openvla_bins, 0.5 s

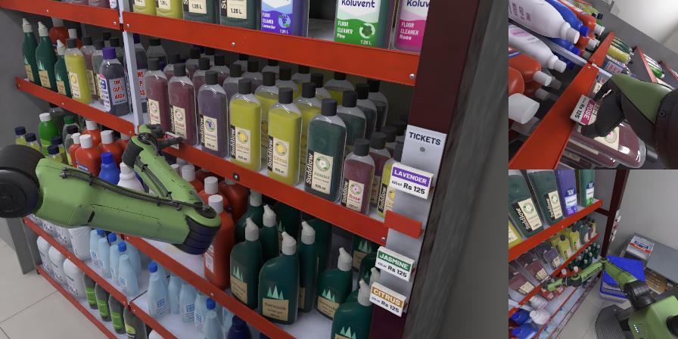R -249 -99 1260, 62 -22 76, -78 -29 55, 37, tips 16 12 124, 15 82 125, 7 45 63, -10 43 56. Base. Camera 534, 0 -89 -46

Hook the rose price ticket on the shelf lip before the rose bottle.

132 127 132 129 129 130 56 128 127 128 128 128 128 128 128 128 128 128 128 128 128 128
